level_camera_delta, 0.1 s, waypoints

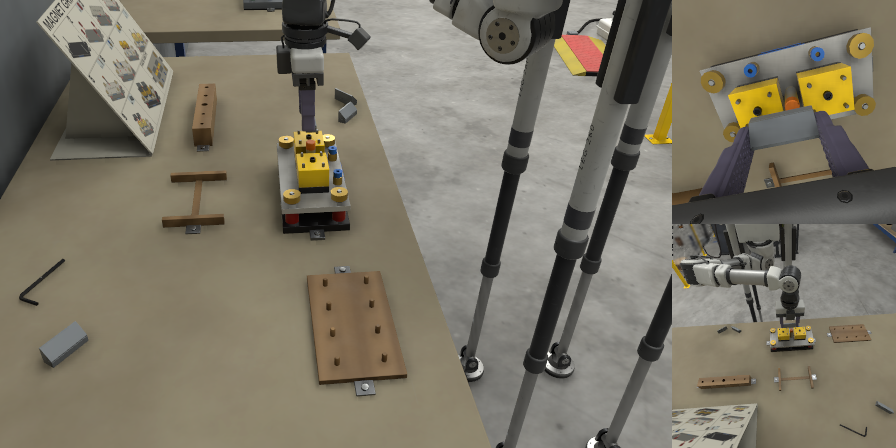R -40 455 944, 1 100 0, 11 0 -99, 56. Base. Camera 608, 1 58 81, 100 -2 0

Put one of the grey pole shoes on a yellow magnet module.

R489503450499499501490 B501500500
